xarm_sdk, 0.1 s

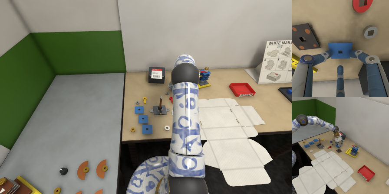R 668 -263 25, 27 -10 -96, 76 63 15, 48, tips 0 -32 147, 29 18 147, -26 15 146. Base. Head -15 47. Camera 17 131 690, 66 -17 -73, -26 -97 0
arm.set_servo_cartesian([667.9, -263.4, 25.4, 171.2, 14.4, 127.6])
arm.set_gripper_position(289)
arm.move_thumb(0.0, -32.2, 146.6)
arm.move_index(28.5, 18.1, 147.0)
arm.move_middle(-26.3, 15.2, 146.3)
base.move(0.0, 0.0, 0.0)
head.move(-14.8, 47.1)

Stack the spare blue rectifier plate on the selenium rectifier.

arm.set_servo_cartesian([668.2, -263.6, 23.8, 171.2, 14.3, 127.6])
arm.set_gripper_position(194)
arm.move_thumb(0.0, -26.9, 144.7)
arm.move_index(19.5, 11.1, 144.0)
arm.move_middle(-19.3, 11.2, 144.4)
